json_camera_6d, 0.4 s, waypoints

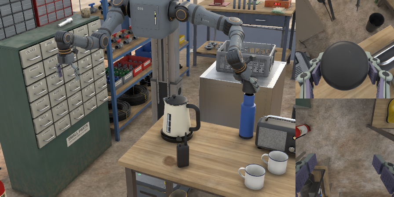R -425 -107 1988, 4 90 43, 88 17 -44, 106. L 530 -63 1896, 53 59 62, 53 34 -78, 72. Camera 1941, -4 -90 -43
{"right": {"position": [-0.425, -0.107, 1.988], "rotation": [0.470, -0.402, 0.786, 0.882, 0.170, -0.440], "gripper": 0.106}, "left": {"position": [0.530, -0.063, 1.896], "rotation": [0.664, -0.736, 0.131, 0.531, 0.341, -0.776], "gripper": 0.072}}

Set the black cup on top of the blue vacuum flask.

{"right": {"position": [-0.425, -0.107, 1.988], "rotation": [0.470, -0.401, 0.786, 0.881, 0.169, -0.441], "gripper": 0.106}, "left": {"position": [0.529, -0.037, 1.906], "rotation": [0.665, -0.735, 0.133, 0.533, 0.342, -0.774], "gripper": 0.063}}
